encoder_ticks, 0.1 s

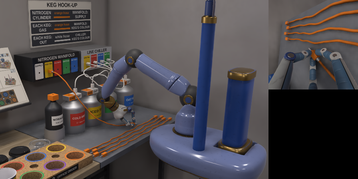R joints -10 57 -9 89 -31 67 -36, 485 -118 17, -36 -61 -71, 35 61 -71, 14, tips 0 -14 145, 14 6 146, -14 7 145. Torso joints 581. Base. Camera -568 1346 702, 56 -79 -26, -81 -58 2
1934,2692,1947,3056,1690,2806,1642,14,0,-14,145,14,6,146,-14,7,145,581,0,0,2048

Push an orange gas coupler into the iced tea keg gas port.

1934,2692,1947,3056,1690,2806,1642,0,0,-2,139,-4,-3,135,4,-2,135,581,0,0,2048
